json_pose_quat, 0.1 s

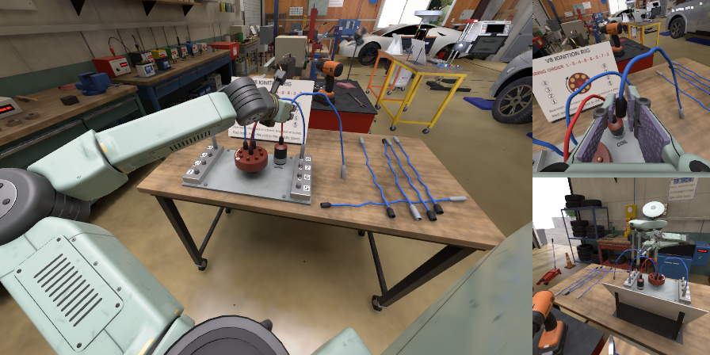R 697 -371 1132, 51 -77 -38, -86 -49 -14, 18. Base. Head -29 41. Camera 229 -40 1352, 66 -36 -66, -48 -88 0
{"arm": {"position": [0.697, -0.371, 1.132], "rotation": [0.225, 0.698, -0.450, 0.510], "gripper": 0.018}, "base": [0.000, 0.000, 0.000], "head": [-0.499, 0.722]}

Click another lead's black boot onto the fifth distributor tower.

{"arm": {"position": [0.720, -0.350, 1.103], "rotation": [0.184, 0.744, -0.319, 0.558], "gripper": 0.000}, "head": [-0.498, 0.722]}
